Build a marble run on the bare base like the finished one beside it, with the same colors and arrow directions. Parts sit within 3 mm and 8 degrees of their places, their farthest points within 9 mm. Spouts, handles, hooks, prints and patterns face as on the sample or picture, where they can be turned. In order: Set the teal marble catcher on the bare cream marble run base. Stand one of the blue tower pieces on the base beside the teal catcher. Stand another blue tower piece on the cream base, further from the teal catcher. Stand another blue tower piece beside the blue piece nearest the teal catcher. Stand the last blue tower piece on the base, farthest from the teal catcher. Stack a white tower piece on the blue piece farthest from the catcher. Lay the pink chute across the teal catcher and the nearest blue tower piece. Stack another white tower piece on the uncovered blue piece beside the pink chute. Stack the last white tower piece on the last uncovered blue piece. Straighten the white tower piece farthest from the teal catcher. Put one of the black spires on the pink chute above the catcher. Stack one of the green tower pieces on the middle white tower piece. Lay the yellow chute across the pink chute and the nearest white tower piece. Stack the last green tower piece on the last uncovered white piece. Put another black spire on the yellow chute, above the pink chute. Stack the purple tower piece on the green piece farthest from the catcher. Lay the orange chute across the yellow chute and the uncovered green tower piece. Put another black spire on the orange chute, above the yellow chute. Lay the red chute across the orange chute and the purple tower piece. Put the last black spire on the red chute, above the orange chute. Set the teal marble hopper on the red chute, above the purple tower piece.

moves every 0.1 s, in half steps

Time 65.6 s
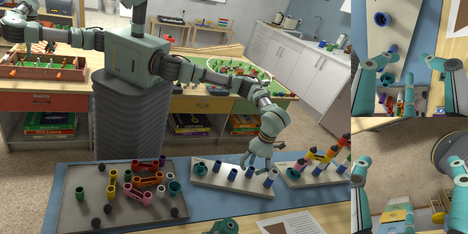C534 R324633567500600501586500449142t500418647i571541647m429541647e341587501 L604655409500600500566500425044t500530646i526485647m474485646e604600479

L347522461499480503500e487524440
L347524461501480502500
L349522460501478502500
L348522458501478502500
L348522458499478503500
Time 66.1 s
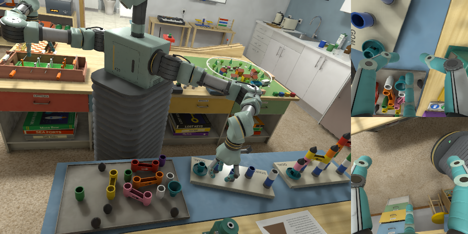C534 R324633567500600501586500449142t500418647i571541647m429541647e341587501 L571661400500600501577501436044t500530646i526485647m474485646e600603463

L346522459498478501500
L347522461498480501500
L347522461501480502500
L349522460501482502500
L351522459499482503500
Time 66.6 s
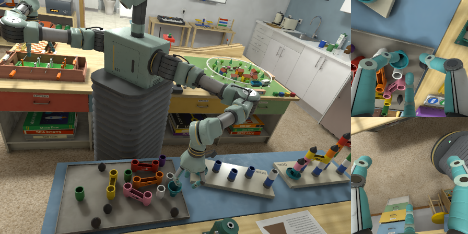C534 R324633567500600501586500449142t500418647i571541647m429541647e341587501 L542666391500600501585500447044t500530646i526485647m474485646e588598440

L356522461499486503500e402472392
L369520466499488503500
L387516471498490501500
L414510479
L438508484498496501500
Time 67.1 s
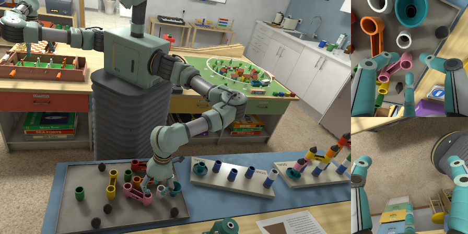C534 R324633567500600501586500449142t500418647i571541647m429541647e341587501 L512671383500600500589500455044t500530646i526485647m474485646e569594420

L465502491
hold
hold
hold
hold
hold
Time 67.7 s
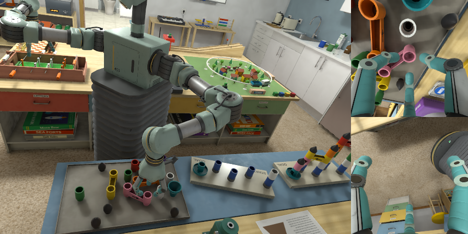C534 R324633567500600501586500449142t500418647i571541647m429541647e341587501 L507671381499600500590501456044t500530646i526485647m474485646e565594418

L503498501
L503498503
hold
hold
L501498502
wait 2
L501516502
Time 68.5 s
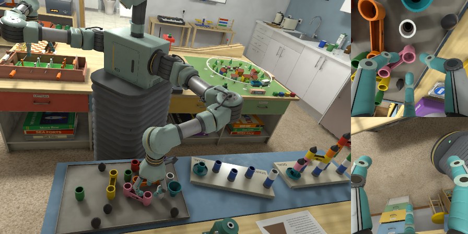C534 R324633567500600501586500449142t500418647i571541647m429541647e341587501 L507672381499600500590501456044t500530646i526485647m474485646e566594418

L502536504501500497500
L502552504
L501552502t500496500i496502500m503502500
L501540502t500489500i489506500m510505500
L501524502t500489500m510505500
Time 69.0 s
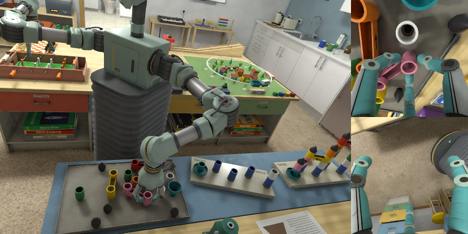C534 R324633567500600501586500449142t500418647i571541647m429541647e341587501 L508681381500600501590500456031t500523646i521488647m479488647e564597416

Lt500497499i495503498m504502499
L501502502t500492496i488507493m512507494
Lt500484492i479512487m521512488
L501498502t500480490i475514484m525514484
L501484502i476513485m524514485
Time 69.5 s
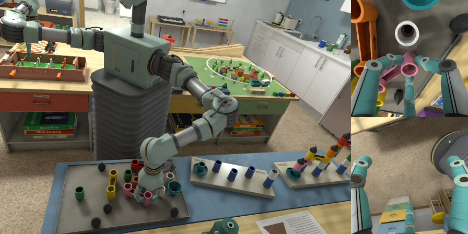C534 R324633567500600501586500449142t500418647i571541647m429541647e341587501 L508682382500600501590500456025t500520645i518490645m482489645e563598416

L501468502
L503448503
L504432505500502500500t500482491
L509408509500506500500
L517394514500514500500e524458520
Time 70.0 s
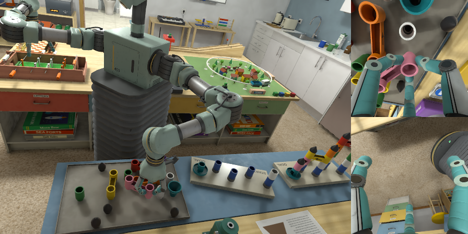C534 R324633567500600501586500449142t500418647i571541647m429541647e341587501 L508670382500600500589500454025t500520645i518490645m482490645e566594418

L542408536500536500500
L566440556500562500500
L580472567500582500500
L579490564500592500500
L572496558502594499500
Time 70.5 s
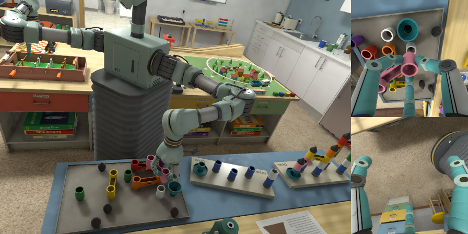C534 R324633567500600501586500449142t500418647i571541647m429541647e341587501 L522660393500600500557500418025t500520645i518490645m482490645e580593430

L565498552502596499500
L559498550502596499500
L557496549500596500500
L557496549500594500500
L556496547499594498500
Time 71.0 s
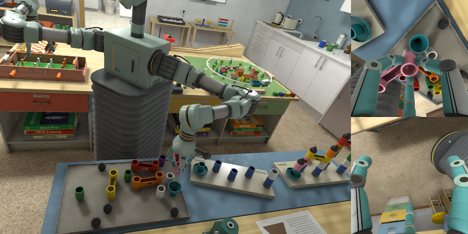C534 R324633567500600501586500449142t500418647i571541647m429541647e341587501 L534659404500600500491500400025t500520645i518490645m482490645e590599444

L558498547499594498500
L559498548499594498500e532528567
L559498550502596499500e531524569
L560496552502596499500e531522576
L563498553502594499500e529516579
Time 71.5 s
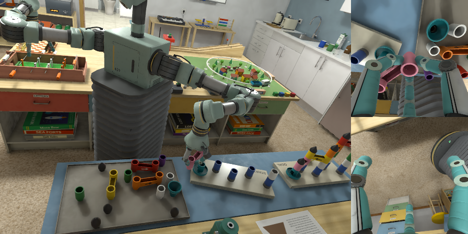C534 R324633567500600501586500449142t500418647i571541647m429541647e341587501 L547659414500600500429500429025t500520645i518490645m482490645e598605459

L566498556500590500500
L566498556500580500500
L566498554500570500500
L556502547500554500500
L545504537499538498500
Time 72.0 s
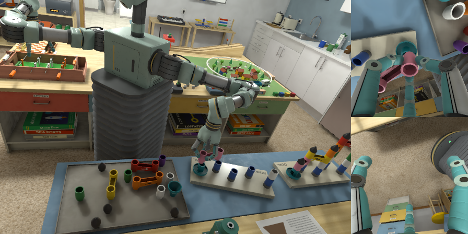C534 R324633567500600501586500449142t500418647i571541647m429541647e341587501 L560660425500600500403500475025t500520645i518490645m482490645e603605479

L526504524499522498500
hold
hold
hold
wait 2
L501508502501500502500
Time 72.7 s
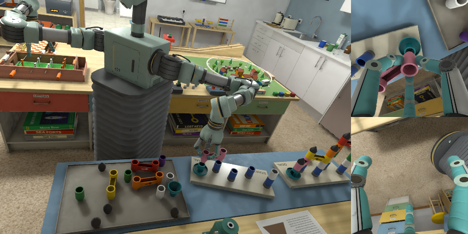C534 R324633567500600501586500449142t500418647i571541647m429541647e341587501 L563660427501600500402500481025t500520645i518490645m482490645e604604483

L502520504502500505500e500516504
L502524504
L501522502i477513486
L501518502
L501518502
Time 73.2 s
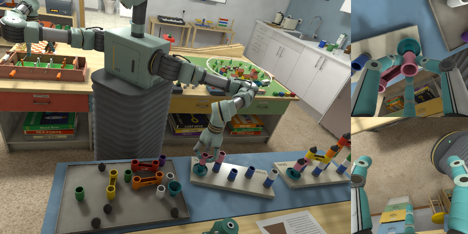C534 R324633567500600501586500449142t500418647i571541647m429541647e341587501 L563665427498600501402498481025t500520645i518490645m482490645e604607484

L501524502
L501532502
L503542503
L503544503t500480490i477511488m523513487e499518503
L503536503t500481491i476513486
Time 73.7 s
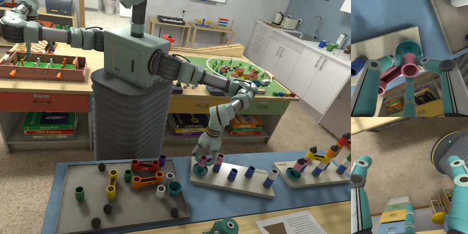C534 R323633568500600500586500449142t500418647i571541647m429541647e341587501 L562670427498600500402498481024t500520645i518491644m482490644e604608484

hold
hold
hold
L503522503
Lt500486494i481510491m518510491
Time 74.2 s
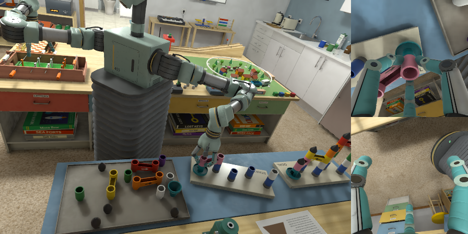C534 R323634567500600500586500449142t500418647i571541647m429541647e341587501 L562671427498600500402498481024t500520645i518491644m482490644e604609484

L503514501t500495498i493504498m507504498
L501508502t500501500i500500501m500500501
L501502502t500502500i501499500m499499500
L501498502t500503500i502499499m498499499
L501494502t500504500i503498499m498498499
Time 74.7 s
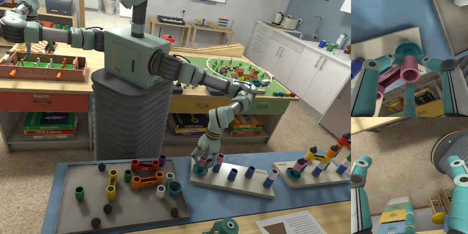C534 R324633567500600501586500449142t500418647i571541647m429541647e341587501 L562672426498600501402498481031t500523645i520489645m479489645e603609484

L501490502t500506501i505497501m496497501
L499478503t500505501i505497501m496497501
L501462502t500504501i504497502
L501442502i502498501m498498501e501488497
L498424501498498501500
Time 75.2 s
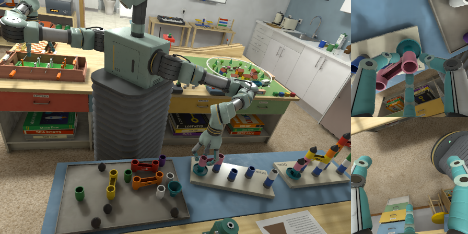C534 R324633567500600501586500449142t500418647i571541647m429541647e341587501 L562666426498600501402498481043t500530646i526486646m475486646e604607484

L482406493498492501500m499499501
L459400481500482500500
L420428459501458497500e482484390
L389472442501434497500
L377530434501420497500
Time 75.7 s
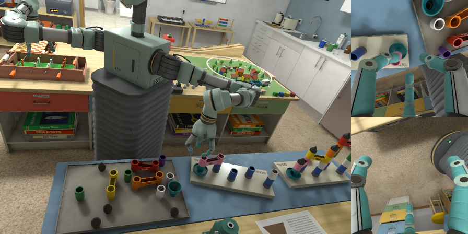C534 R324633567500600501586500449142t500418647i571541647m429541647e341587501 L549652419499600500410499456044t500530646i526485646m474485647e601604469

L383572438501420497500
L403590449500432500500
L419588461498448501500
L440572472499466503500
L456554480499478503500
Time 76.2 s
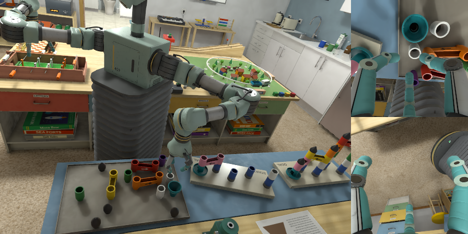C534 R324633567500600501586500449142t500418647i571541647m429541647e341587501 L530669409500600500436501423044t500530646i526485646m474485647e591599444

L475530489
L489512496
hold
hold
L503518501499500498500
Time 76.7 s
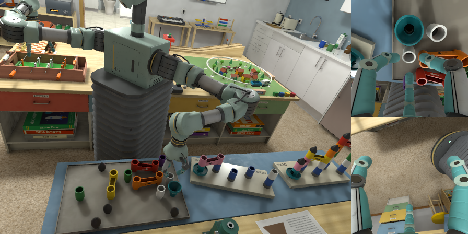C534 R324633567500600501586500449142t500418647i571541647m429541647e341587501 L527672408499600500438500421044t500530646i526485646m474485647e588599441

L503538501
L503554501
L501556502t500496500i497502500m504502500
L501542502t500488500i490506500m510506500
L501526502t500495499i493504498m507504498
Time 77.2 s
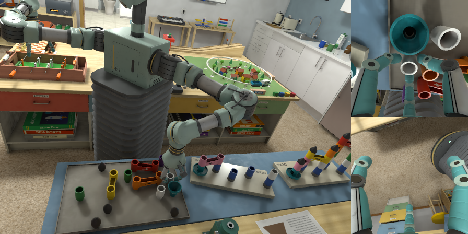C534 R324633567500600501586500449142t500418647i571541647m429541647e341587501 L528682408501600500438501421031t500523647i521488647m479488647e586599438

L501510502t500498500i498501500m502502500
Lt500497499i496502499m504503499
L501500502t500487496i486508494m515508494
L501496502t500480491i476513487m524513486
L501484502t500479489i474515483m526515483
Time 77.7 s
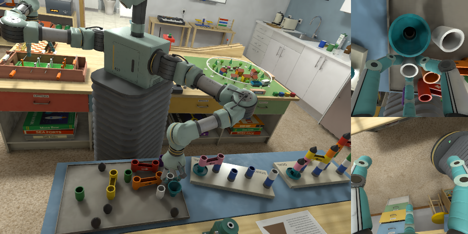C534 R324633567500600501586500449142t500418647i571541647m429541647e341587501 L528683408500600500438500421025t500520646i518490646m482489646e586599438

L501466502i475515484
L501444502t500480490
L508426503
L537412510
L571402517e546522578
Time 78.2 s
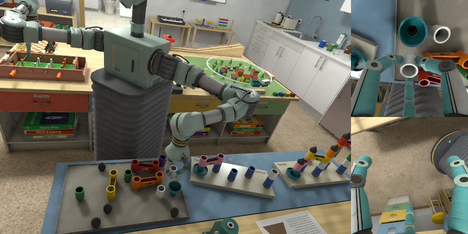C534 R324633567500600501586500449142t500418647i571541647m429541647e341587501 L531670408500600500438500421025t500520646i518490646m482489646e589599442

L605400524
L624402528
L636408531
L641418532
L648452533
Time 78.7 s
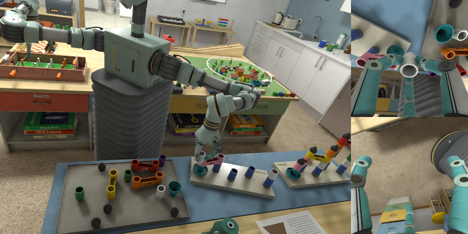C534 R324633567500600501586500449142t500418647i571541647m429541647e341587501 L557651414499600500438499421025t500520646i518490646m482489646e600605466

L653490535e524504609
L658524535e518508606
L653538535e512512595
L638546531
L617544527i474514484
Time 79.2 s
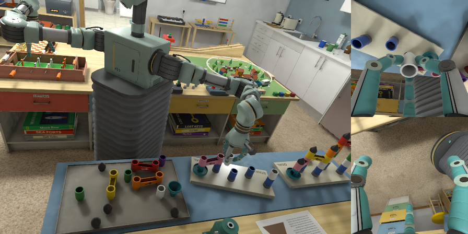C534 R324633567500600501586500449142t500418647i571541647m429541647e341587501 L589656421499600500438500421025t500520646i518490646m482489646e604606487

L588538520
L562528516
L535516509499502498500
L516506506
hold
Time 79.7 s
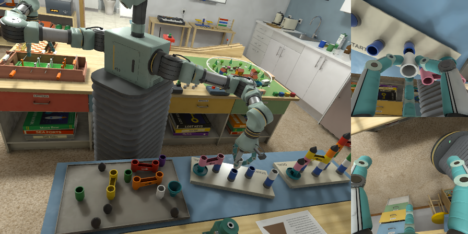C534 R324633567500600501586500449142t500418647i571541647m429541647e341587501 L599661423500600500438500422025t500520646i518489646m482489646e604607493

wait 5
L498496501
hold
hold
L500510500
L500520500
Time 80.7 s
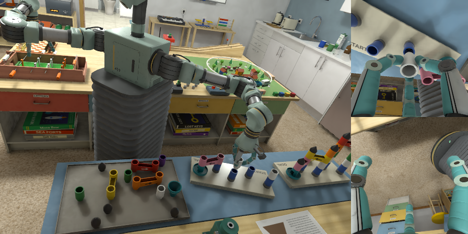C534 R324633567500600501586500449142t500418647i571541647m429541647e341587501 L599661423500600500438500422025t500520646i518489646m482489646e604606493

L500524500
L501520502e498518501
L501516502
L501516502
L499522503
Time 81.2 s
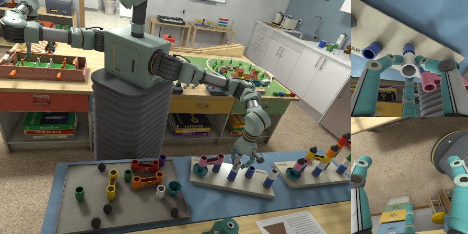C534 R324633567500600501586500449142t500418647i571541647m429541647e341587501 L599666423500600500438500422025t500520646i518489646m482489646e604610493

L499530503
L499542503t500481491m524516485
L501548502t500481490i475515484m525515484
L503542501
Li476514486
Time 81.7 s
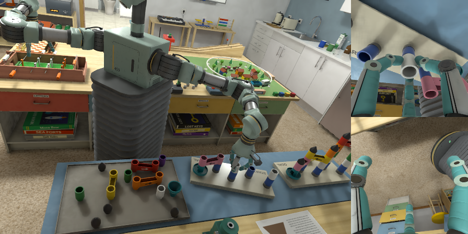C534 R323634568500600500586500449142t500418647i571541647m429541647e341587501 L599670423501600499438500422024t500519645i518489644m483489645e604611493

hold
L503528503
hold
L502524504t500486494i481512491m519512490
L501516502t500495499i493504498m507504498
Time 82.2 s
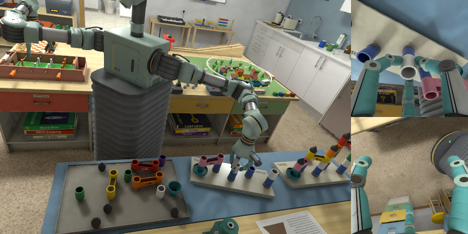C534 R323634567500600500586500449142t500418647i571541647m429541647e341587501 L599671423501600499438500422025t500519645i518488645m482489645e604611492

L498508501t500501500i500500501m500500501e498510501
L498502501t500502500i501499500m499499500e499506503
L498494501t500503499i502499499m498499499
Lt500504500i503499499m497498499
L499488503t500507500i505498500m495498500
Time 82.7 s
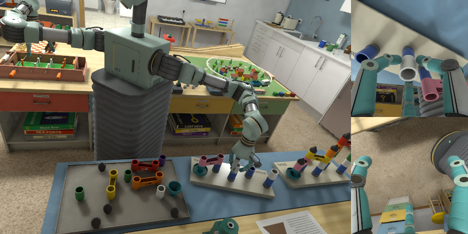C534 R324633567500600501586500449142t500418647i571541647m429541647e341587501 L599671422500600500438500422033t500523645i522486645m479487645e603612492

L499478503t500506501i505498501m495498501
L501464502t500505501i503499501
L501444502t500503501i502500501m498499501
L496428502t500502501i501500501e504468494
L480412494500502500500e504460485
